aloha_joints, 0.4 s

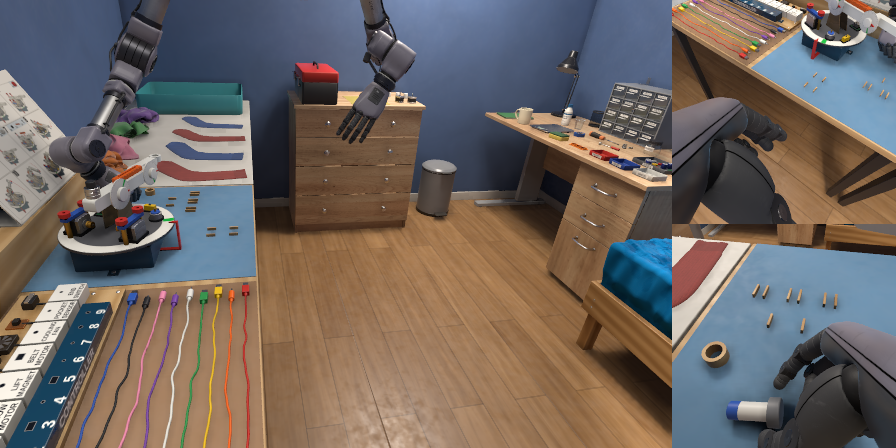R joints -3 27 53 50 -87 -97, 137 -458 31, -53 -18 -83, 7 97 -25, 24, tips 15 19 124, 23 73 125, 5 43 74, -11 40 66, -27 38 59. L joints -35 26 138 51 -86 0, 180 211 269, -53 -26 -81, -77 55 32, 96, tips 15 12 123, 26 -105 124, 5 -106 125, -16 -106 122, -40 -102 103. Torso joints 772. Base. Camera 1363 -75 568, -87 19 -46, 19 98 5
[-0.603, 0.447, 2.404, 0.894, -1.500, 0.000, 1.00, 0.015, 0.012, 0.123, 0.026, -0.105, 0.124, 0.005, -0.106, 0.125, -0.016, -0.106, 0.122, -0.040, -0.102, 0.103, -0.046, 0.470, 0.923, 0.876, -1.520, -1.696, 0.25, 0.015, 0.019, 0.124, 0.023, 0.073, 0.125, 0.005, 0.043, 0.074, -0.011, 0.040, 0.066, -0.027, 0.038, 0.059, 0.772, 0.000, 0.000, 0.000]

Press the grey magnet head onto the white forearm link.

[-0.602, 0.448, 2.403, 0.895, -1.500, 0.000, 1.00, 0.015, 0.012, 0.123, 0.026, -0.105, 0.124, 0.005, -0.106, 0.125, -0.016, -0.106, 0.122, -0.040, -0.102, 0.103, 0.025, 0.445, 0.782, 0.836, -1.475, -1.768, 0.25, 0.015, 0.019, 0.124, 0.023, 0.072, 0.126, 0.005, 0.043, 0.074, -0.012, 0.040, 0.065, -0.027, 0.037, 0.060, 0.772, 0.000, 0.000, 0.000]
